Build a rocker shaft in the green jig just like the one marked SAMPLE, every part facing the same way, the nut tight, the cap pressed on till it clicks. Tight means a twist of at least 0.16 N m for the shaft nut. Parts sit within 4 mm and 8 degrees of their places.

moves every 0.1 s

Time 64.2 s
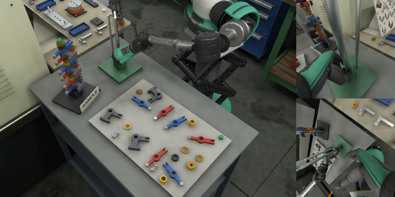C551 R464709565552516416459591492096t515488623i521606624m504606625r487607622l472604602e501712666 L459751520479588542591502541016t515478624i515437625m507456567r490458559l478460554e551678456

Li501506499l501500500
Li501507499m500500501
Lt500495499i501508498m499500500
L500500500t500494499i501509497m500500499
Lt500493499i501510497m500499498r500500499l500499499
Lt500492499m500499498r500499498l500499498
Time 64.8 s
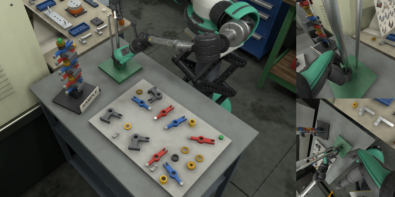C551 R464709565552516416459591492096t515488623i521606624m504606625r487607622l472604602e501712666 L459751520479589542591502541016t515478624i515438625m507456566r490458559l479459553e551679456

Lm500499498
Lm500500498r500499498
Ll500500499
Lt500494499i501507498m500500499
Lt500498500i500502500m500500501
Lt500501500i500499500r500500501l500500501
Lt500502500i500499500
Lt500502500i500499500
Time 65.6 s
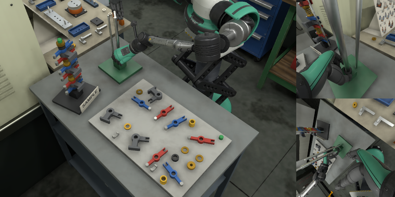C551 R464709565552516416459591492096t515488623i521606624m504606625r487607622l472604602e501713666 L459751520479589542591502541018t516479624i515436626m507455564r490457558l478459552e551679456

Lt500503500i500498500
Lt500506500i500493500m500500501r500501501l501501501
Lt499511500i500487499m500499503r500502504l501501503
Lt499508500m500501507r500500504l500500503
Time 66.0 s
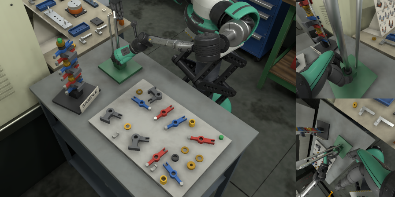C551 R464709565552516416459591492096t515488623i521606624m504606625r487607622l472604602e501713666 L459751520480589542591502541031t515486624i515426625m507455566r490459560l479460554e551679456

Lt500502500m500501507r499500504l500501503
Lt500497500i500498500m500501506r499500503l500500503
Lt500496500l500500502
Lt500497500r500500502l500500502
Li500501500
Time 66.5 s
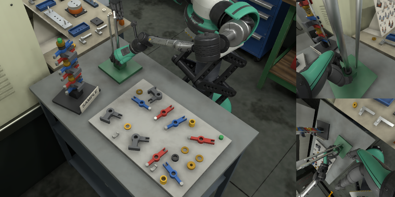C551 R464709565552516416459591492096t515488623i521606624m504606625r487607622l472604602e501712666 L459751520479589542591502541030t515484624i515422625m507456574r490458564l478460558e551679456

L501498499r500501501
L502490496r500501501
L505482490l501501501
L510479481r500501501e520484491
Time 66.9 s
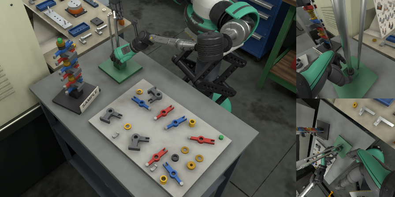C551 R464709565552516416459591492096t515488623i521606624m504606625r487607622l472604602e501712666 L460746517479589542591502541030t515484624i515423625m507456574r490459565l478461559e553677455

L514481472
L518487464500498500500
L521493459500494499500
L523499456500488499500e535503482
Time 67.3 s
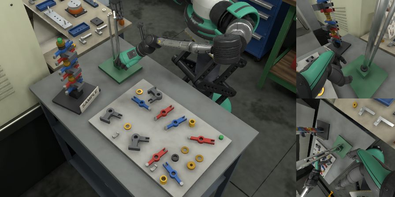C551 R464709565552516416459591492096t515488623i521606624m504606625r487607622l472604602e501713666 L468741502477589540589502546030t515484624i515423625m507456574r490460566l479461559e566674448

L524504456500483499500e533503485
L524508455500479499500e530507487
L524508455500477500500e530508488
L525509455501477500500e529510490
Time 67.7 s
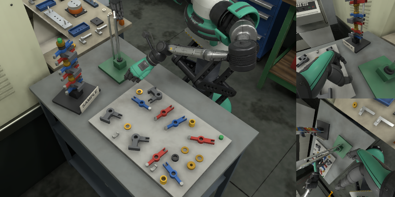C551 R464709565552516416459591492096t515488623i521606624m504606625r487607622l472604602e501713666 L478744483466588532571501571030t515484624i515423625m507456574r490460566l479461559e580677442

L524508456501477500500e527514491
L524509456500477499500e526519491
L523509457500477499500
L519507465500481499500
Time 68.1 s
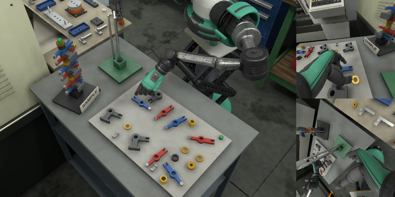C551 R464709565552516416459591492096t515488623i521606624m504606625r487607622l472604602e501713666 L487748464458588521545500589030t515484624i515423625m507456574r490460566l479461559e591683439

L513505475500486500500
L507503487
L502501495500497499500
hold
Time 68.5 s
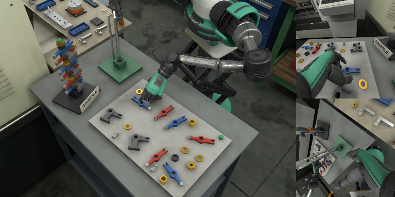C551 R464709565552516416459591492096t515488623i521606624m504606625r487607622l472604602e501713666 L490749459456588517536500593030t515484624i515423625m507456574r490460566l479461559e595685438

hold
hold
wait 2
L499508495
L497516491
